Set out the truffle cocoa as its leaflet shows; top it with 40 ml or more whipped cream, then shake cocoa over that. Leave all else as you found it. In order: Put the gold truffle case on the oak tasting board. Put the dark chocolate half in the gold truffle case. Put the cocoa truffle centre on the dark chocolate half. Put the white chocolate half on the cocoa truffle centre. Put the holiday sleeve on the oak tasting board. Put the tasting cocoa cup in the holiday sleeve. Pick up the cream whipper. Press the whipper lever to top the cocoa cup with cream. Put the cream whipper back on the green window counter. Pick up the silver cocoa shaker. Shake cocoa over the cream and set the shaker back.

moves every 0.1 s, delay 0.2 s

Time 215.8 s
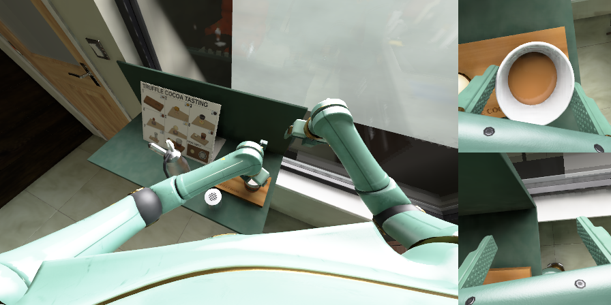C556 R567615342512589544596500473096e600599268 L524641317522595522570500429097e447599275 E494555

hold
hold
L495485496500500500506
L489471493
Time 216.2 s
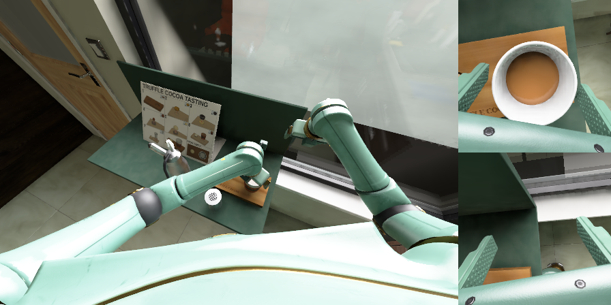C556 R567615342512589544596500473096e600599268 L524641317522595522570500429104e447599275 E494555

L475472490
L461483487e466506493
L450494486e456508487
L448501487500499500500e452507483
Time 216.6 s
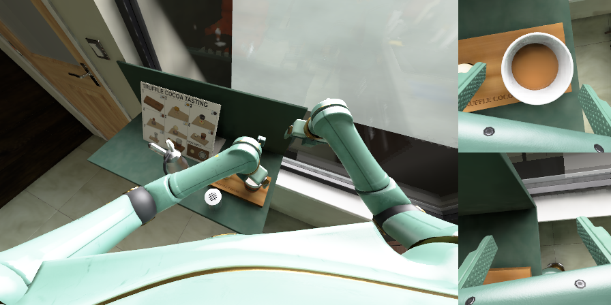C556 R566615342512589544596500473096e600599268 L516632314522595522570500429110e437599274 E494555

L450505491504496499500e452507478
L455506494509492498500e455507471
L461506497514488497500
L466505500518485496500
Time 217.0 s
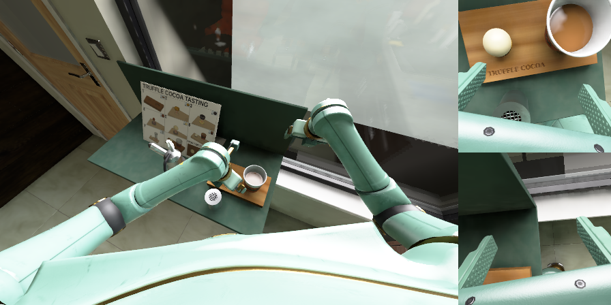C556 R567615342512589544596500474096e600599268 L496632309523594527573502432110e418602265 E494555

L471504502519483496500
L474503503520483495500
L475503503520483495500
L474503503520483495500
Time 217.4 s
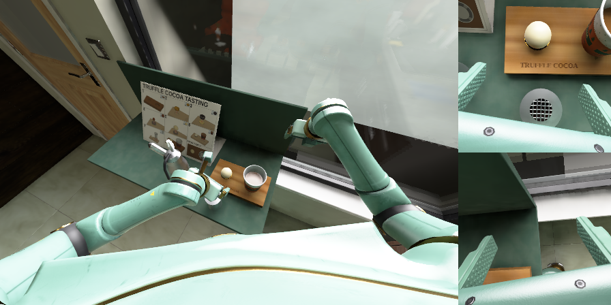C556 R567615342512589544596500474096e600599268 L483634309520584551585511448110e408604254 E494555

L474503503520483495500
L474503503520484495500
L474504503521484496500
L474504503521483496500
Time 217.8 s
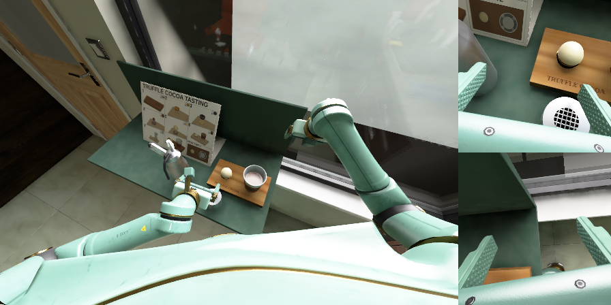C556 R567615342512589544596500473096e600599268 L472635311509564576595516475110e401605241 E494555

L474504503520483495500
L473504502520483495500
L473504502520483496500
L473504501520483496500
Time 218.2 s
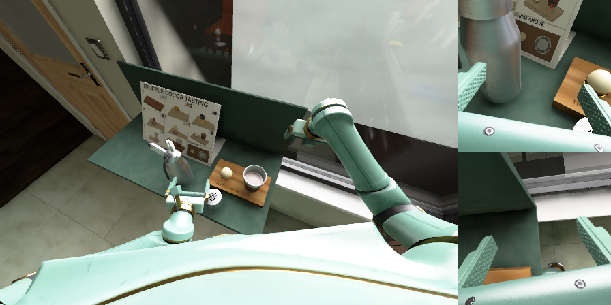C556 R567615342512589544596500473096e600599268 L461637312493540592599513502110e401606231 E494555

L478503500517486496500
L483502499513490497500
L490501500507494499500
hold
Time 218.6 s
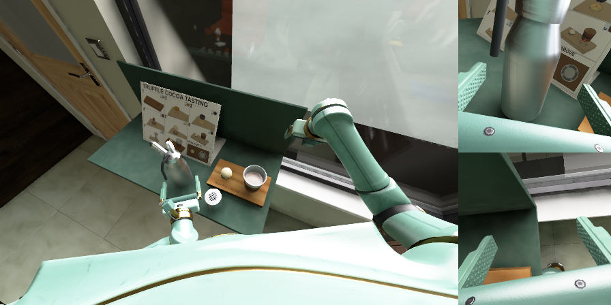C556 R567615342512589544596500473096e600599268 L450639312472513595596501528110e407609224 E494555

hold
L500500499500500500500
hold
hold
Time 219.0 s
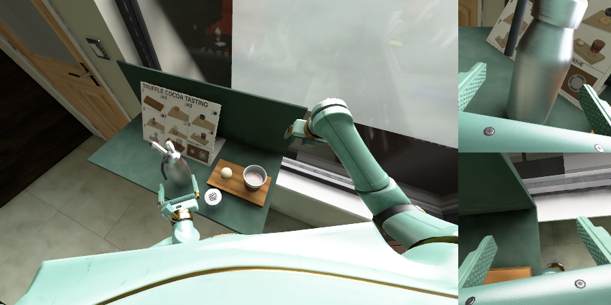C556 R567615342512589544596500473096e600599268 L448639312468509594595500532110e408610224 E494555

L504500495500501500500
L507500489500503500500
L508499487500503500500
L507499488500503500500
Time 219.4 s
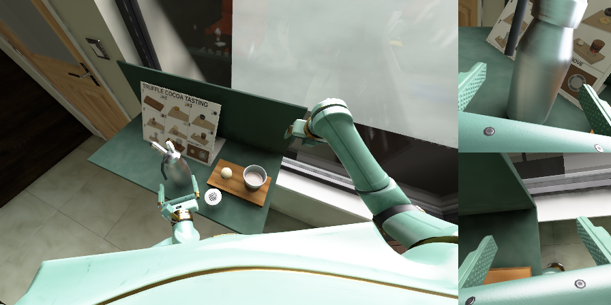C556 R567615342512589544596500473096e600599268 L449639311469509595595500531110e408610223 E494555

L504500493
hold
hold
L500500509500496500500
